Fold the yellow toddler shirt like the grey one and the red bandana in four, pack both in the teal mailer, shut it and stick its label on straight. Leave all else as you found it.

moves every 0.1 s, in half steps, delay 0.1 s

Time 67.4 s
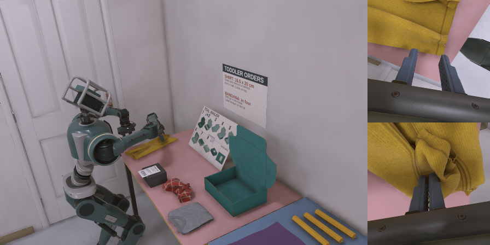C524 R440758751523595522458489590006e435695665 L384746725506599487423497437035e328703785

R488462496505516509503 L498506505501522497500
R487454492505516509500 L498506505501522497500
R487454492505514507500 L498506505501520497500
R492472494504508505500 L499504503502512499500
R496490499
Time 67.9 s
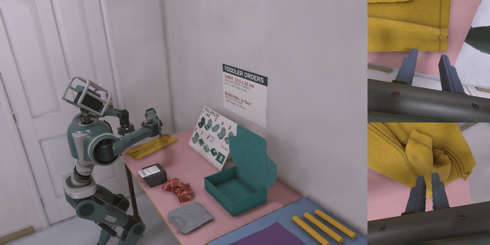C524 R437747750520595524472482594011e437690662 L383748726506599487412499453035e326704785

hold
hold
R502500499498508507506
R505502496499516515514
R505502496500518519500
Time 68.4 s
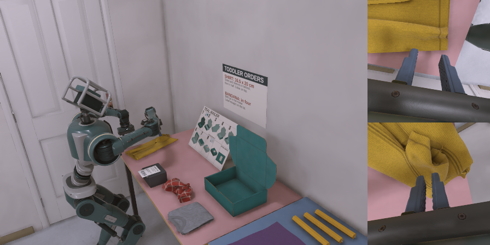C524 R437746750517596523475481595015e437691662 L383748726506599487411499454035e326704785

R505500496500520519510
R505500496501522521500
R505500496500522523509
R505500496500524525500
R505502496500524525510
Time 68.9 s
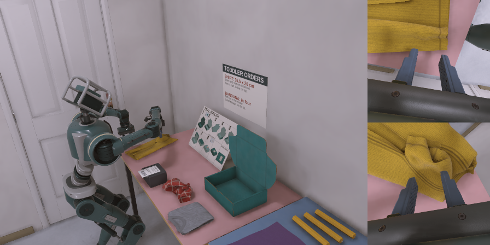C524 R438747749503598521498479598042e438693662 L383748726506599487411499454035e326704785

R507502495500526525500
R506502498500526525511
R506502498500526525500
R506500498501526527509
R506502498500526525500
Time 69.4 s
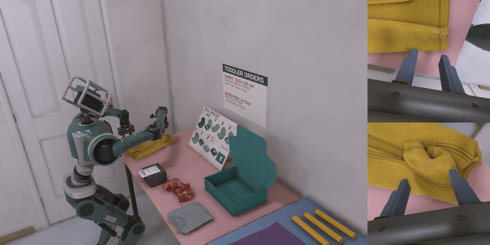C524 R440747748483596524530482594067e439698660 L383748726506599487411499454035e326704785

R508504497499526522500
R506510498498526518500
R506516500496524512500
R504524501494524508500
R504528501494522508500
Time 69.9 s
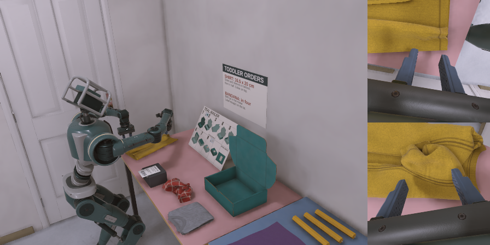C524 R441750747473592527554491584070e440701659 L383748726506599487411499454035e326704785

R506532498494522508500
R506534498496520508500
R504532501496518506500
R504528501496516506500
R502516499499510503500
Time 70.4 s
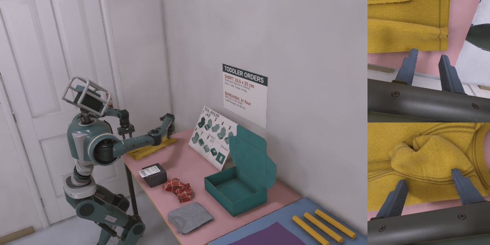C524 R443758747472592528569499572070e439706659 L383748726506599487411499454035e326704785

hold
R500500500500500500500
hold
hold
hold
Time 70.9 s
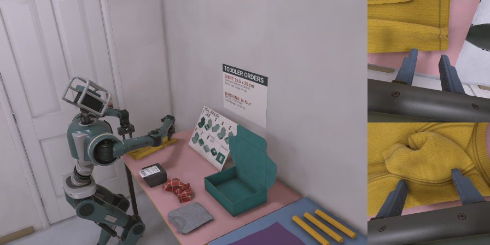C524 R443760747472592529571500570070e439706659 L383748726506599487411499454035e326704785

hold
R500504500
hold
R500506500
R500506500
hold
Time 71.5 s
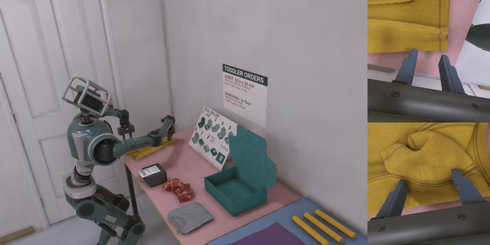C524 R443761747472592529571500570070e439706659 L383748726506599487411499454035e326704785

R500504500500502500500
R501506497500504500500
R506504494500506500500
R511502488500508500500
R512504481500508500500
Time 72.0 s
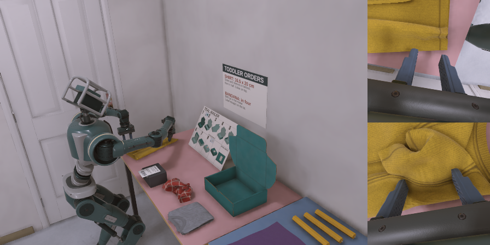C524 R444761746473591530574500567070e441707656 L383748726506599487411499454035e326704785

R515504478500508500500
R515504478500508500500
R514504478500510500500
R514504478498510501500
R512504481498508501500
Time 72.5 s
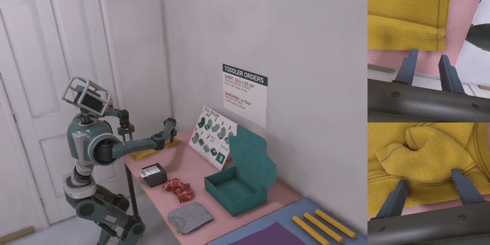C524 R447761740475591532580500560070e446708649 L383748726506599487411499454035e326704785

R510504481499508498500
R510504480499508498500
R512504479500508500500
R510506481498508501500
R509506482498508501500
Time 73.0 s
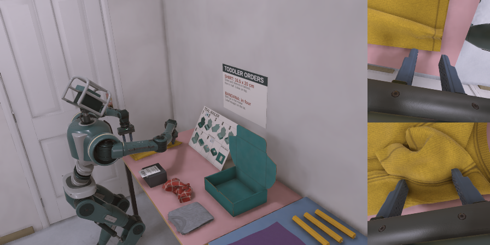C524 R450762735478591534584500554070e449708643 L383748726506599487411499454035e326704785

R510504481499508498500
R509506482499508498500
R509506482498506501500
R507506483498506501500
R507506485500506500500
